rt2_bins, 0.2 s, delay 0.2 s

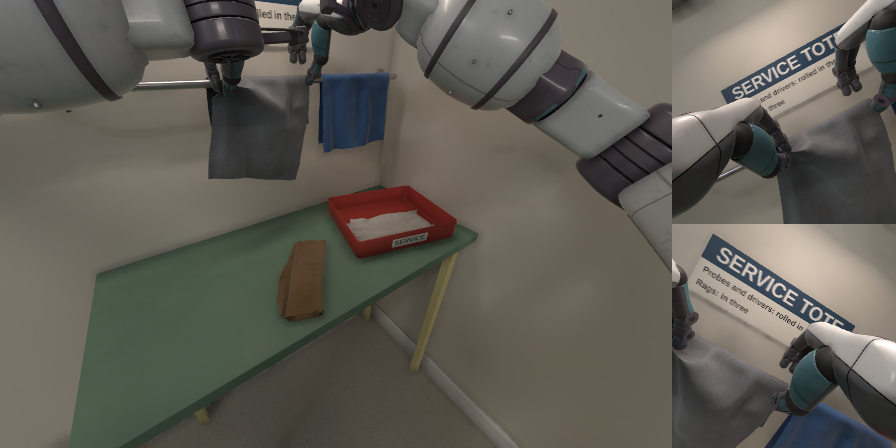R 939 -154 430, 57 24 -79, 75 24 62, 47, tips 21 24 153, 30 91 155, 6 92 154. L 861 15 400, 67 8 -73, -71 -22 -67, 0, tips 22 -49 152, 30 -69 154, 6 -69 154. Base. Head -17 33. Camera 266 -26 437, 80 -25 -54, -29 -96 0

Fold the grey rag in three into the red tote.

0 131 130 125 126 136 128 155 128 128 128 128 128 128 128 128 128 128 128 128 128 128 128 254 128 128 128 128 128 128 128 128 128 128 128 128 128 128
